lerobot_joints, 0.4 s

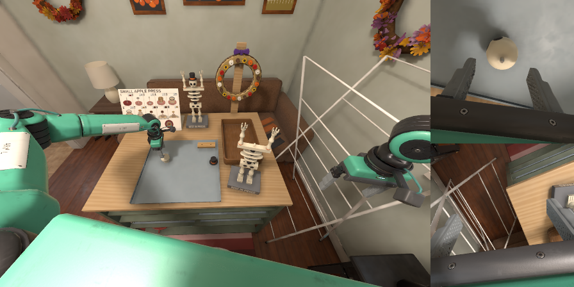R joints -22 123 19 136 107 -64 54, 389 -323 345, 0 0 -100, 0 100 0, 110. L joints 86 56 -114 87 -92 62 -38, 600 416 105, 0 1 -100, -94 -33 -1, 67. Torso joints 727. Base. Head 11 47. Camera 133 15 743, 67 13 -73, 19 -98 0
{"right_j1.pos": -22.3, "right_j2.pos": 122.7, "right_j3.pos": 18.7, "right_j4.pos": 136.1, "right_j5.pos": 107.3, "right_j6.pos": -64.0, "right_j7.pos": 53.7, "right_grip.pos": 100, "left_j1.pos": 86.1, "left_j2.pos": 56.0, "left_j3.pos": -114.5, "left_j4.pos": 87.4, "left_j5.pos": -91.8, "left_j6.pos": 62.2, "left_j7.pos": -38.0, "left_grip.pos": 61, "t1.pos": 726.9, "forward.pos": 0.0, "left.pos": 0.0, "turn_left.pos": 0.0, "pan.pos": 10.8, "tilt.pos": 47.0}

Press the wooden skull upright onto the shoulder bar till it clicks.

{"right_j1.pos": -22.3, "right_j2.pos": 122.7, "right_j3.pos": 18.6, "right_j4.pos": 136.1, "right_j5.pos": 107.3, "right_j6.pos": -64.0, "right_j7.pos": 53.7, "right_grip.pos": 100, "left_j1.pos": 81.0, "left_j2.pos": 53.2, "left_j3.pos": -114.6, "left_j4.pos": 83.1, "left_j5.pos": -92.8, "left_j6.pos": 57.8, "left_j7.pos": -38.3, "left_grip.pos": 61, "t1.pos": 726.9, "forward.pos": 0.0, "left.pos": 0.0, "turn_left.pos": 0.0, "pan.pos": 10.7, "tilt.pos": 47.0}
